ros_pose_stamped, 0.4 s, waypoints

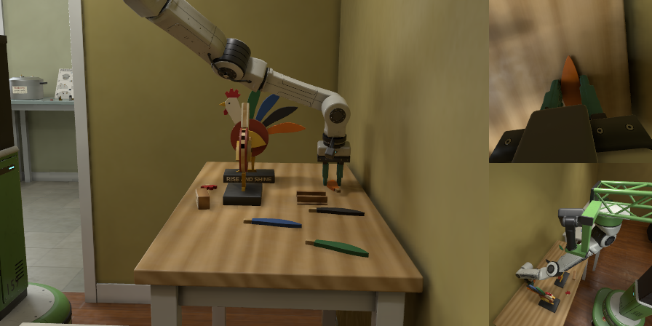R 870 269 815, 1 25 -97, 100 -4 0, 30. Base. Camera 697 -1326 1175, -6 98 -19, 100 6 0
pose: {position: {x: 0.8697, y: 0.2690, z: 0.8152}, orientation: {x: -0.716, y: -0.687, z: -0.093, w: 0.089}}
gripper: {position: 0.0301}
base: {forward: 0.0000, left: 0.0000, turn_left: 0.000}

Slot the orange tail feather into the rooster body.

pose: {position: {x: 0.8695, y: 0.2692, z: 0.8287}, orientation: {x: -0.715, y: -0.687, z: -0.093, w: 0.090}}
gripper: {position: 0.0004}
base: {forward: 0.0000, left: 0.0001, turn_left: 0.000}
